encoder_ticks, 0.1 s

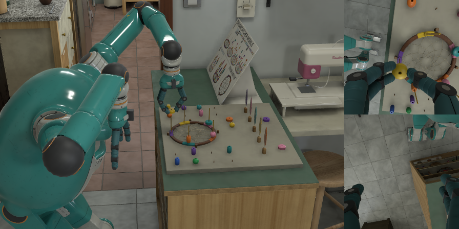R joints 123 98 -49 142 136 -102 -10, 262 -238 1055, 0 0 -100, 0 100 0, 126, tips 0 -75 146, 12 74 147, -12 74 147. L joints 150 87 -111 133 -67 77 84, 372 218 959, 0 0 -100, 96 29 0, 18, tips 0 17 145, 12 -18 146, -12 -18 146. Torso joints 392. Base. Camera 530 -1449 1826, -8 88 -47, 100 9 -1
3452,3164,1485,3659,3596,893,1938,126,0,-75,146,12,74,147,-12,74,147,3753,3041,790,3560,1285,2924,3008,18,0,17,145,12,-18,146,-12,-18,146,392,0,0,2048

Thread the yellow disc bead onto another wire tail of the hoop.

3452,3164,1485,3659,3596,893,1938,126,0,-75,146,12,74,147,-12,74,147,3751,3040,793,3565,1288,2920,3014,2,0,9,143,12,-12,144,-12,-11,144,392,0,0,2048
